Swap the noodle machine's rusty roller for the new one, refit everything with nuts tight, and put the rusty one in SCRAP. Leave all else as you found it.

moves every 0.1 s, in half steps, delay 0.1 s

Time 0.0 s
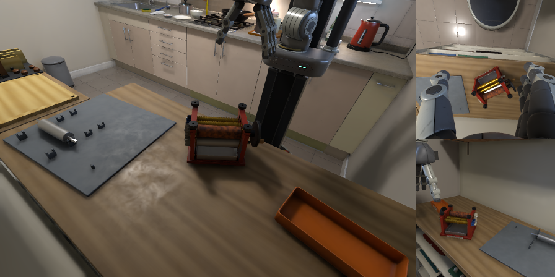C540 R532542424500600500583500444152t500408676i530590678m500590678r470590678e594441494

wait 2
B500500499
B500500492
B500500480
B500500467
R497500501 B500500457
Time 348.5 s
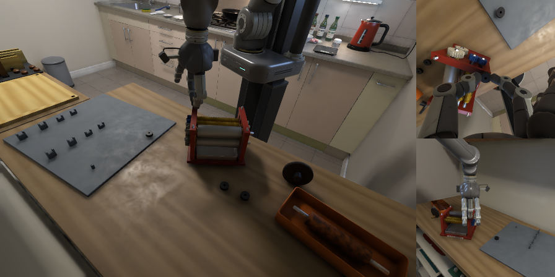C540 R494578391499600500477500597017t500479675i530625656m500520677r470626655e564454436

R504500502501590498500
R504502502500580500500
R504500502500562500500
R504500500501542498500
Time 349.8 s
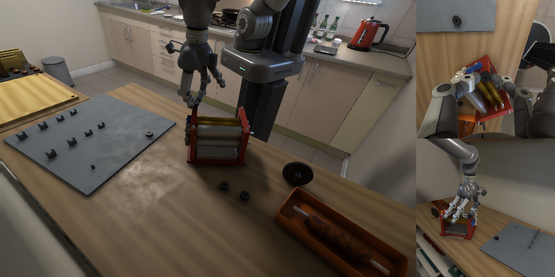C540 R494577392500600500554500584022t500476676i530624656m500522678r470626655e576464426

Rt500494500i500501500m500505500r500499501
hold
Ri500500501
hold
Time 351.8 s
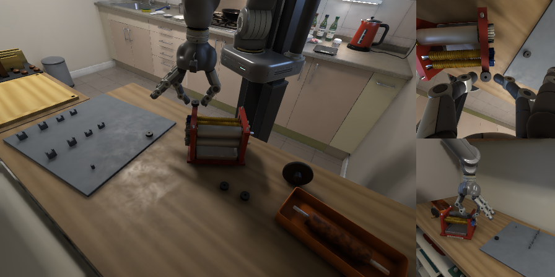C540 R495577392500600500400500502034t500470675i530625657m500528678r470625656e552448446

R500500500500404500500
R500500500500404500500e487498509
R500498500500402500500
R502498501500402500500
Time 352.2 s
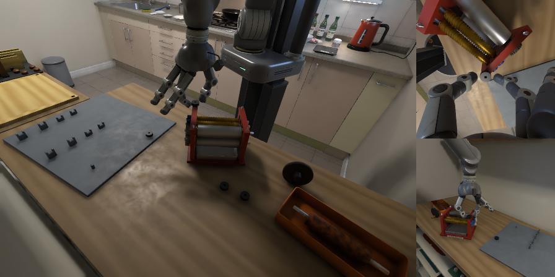C540 R494577392500600500427500432034t500470675i530625657m500528678r470625656e547447449

R500500500500404500500
R500500500500404500500
R500500500500402500500
R499500502502402501500
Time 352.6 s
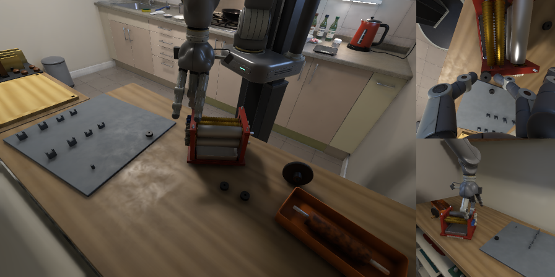C540 R495577392500600499494499400034t500470675i530625657m500528678r470625656e543446452

R499500502502402501500
R500500500500402500500
R500500500500402500500e492500503
R500500500500404500500
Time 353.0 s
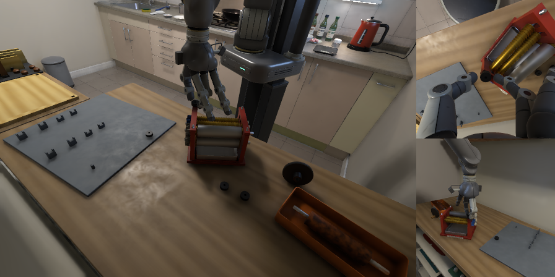C540 R495577392500600500565500424034t500470675i530625657m500528678r470625656e540445454

R500500500500404500500
R498500499500402500500
R498500499500402500500
R500500500500410500500
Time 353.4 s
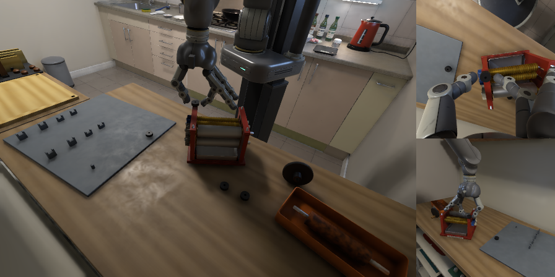C540 R495577392500600500600500490034t500470675i530625657m500528678r470625656e538445455

R502500501500420500500
R500500500500438500500
R500500500500458500500
R500500500500480500500
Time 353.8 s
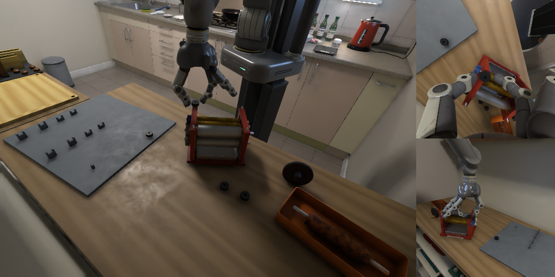C540 R495577392500600500587500549034t500470675i530625657m500528678r470625656e536445456

hold
hold
Rt500503500m500496500
Rt500511500m500489500
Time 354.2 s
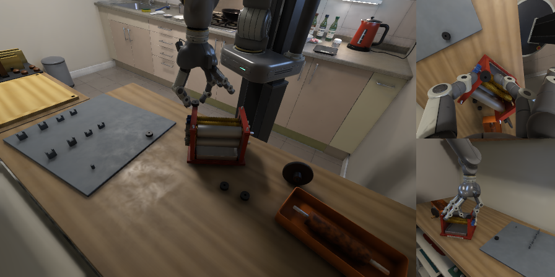C540 R495577392500600500582500557034t500470675i530625657m500528678r470625656e535445456

Rm500489500
Rt500502500i500499501m500496499r500499501
Rt500510496i500497503m500483493r500495504
Rt500520491i500493506m500468484r500493506
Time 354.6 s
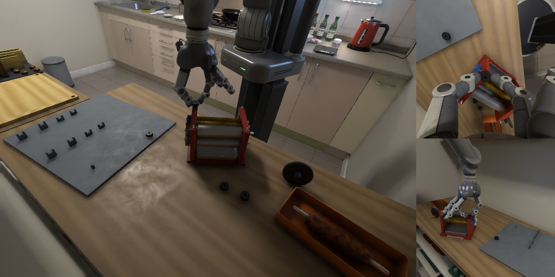C540 R495577392500600500582500557021t500476676i530625657m500521678r470625657e536445456

Rt500527487i500491508m500460477r500493506
Rt500525488i500492507m500462479r500492506
Rt500526488i500492506m500461478r500492506
Ri500492505r500492506
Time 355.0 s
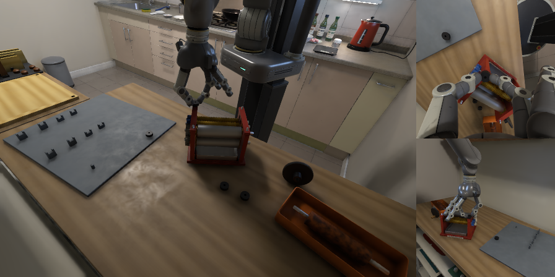C540 R495577392500600500582500557016t500479674i530616664m500518677r470616664e536445456

Rr500492505
Ri500506495r500509493
Ri500507496r500514489
Ri500507496r500515488
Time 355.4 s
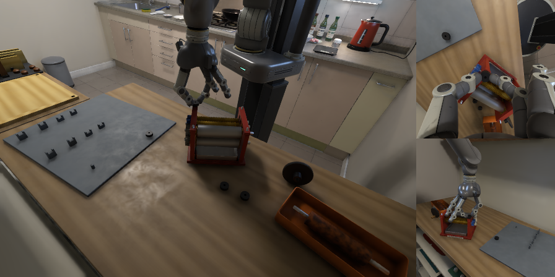C540 R495577392500600500582500557015t500479674i530606671m500518677r470614666e536445456

Ri500506495r500509492
Ri500508494
Ri500506495r500502498
hold
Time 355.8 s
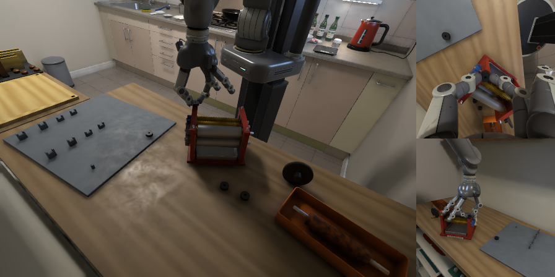C540 R495577392500600500582500557015t500479674i530613667m500518677r470626656e536445456

hold
hold
hold
R500502500500514500500e508502493
R500502500500534500500
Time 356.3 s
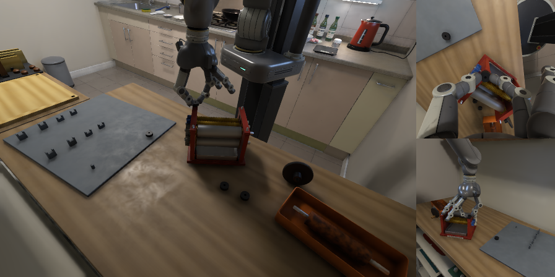C540 R495577392500600500582500557015t500479674i530618663m500518677r470626655e536445456

R500502500500556500500
R499502502500574500500
R500502500500586500500
R500502500501594498500
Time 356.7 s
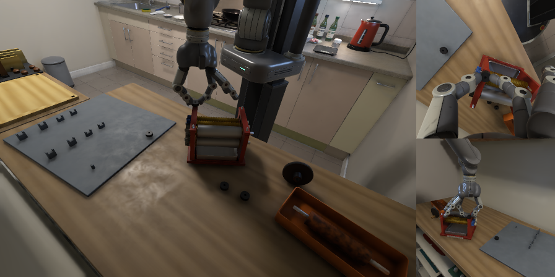C540 R495577392500600500598500519015t500479674i530618663m500518677r470626655e537445455

R499502502501598498500
R499502502500600500500
R499502502500598500500
R499502502500598500500e517502488
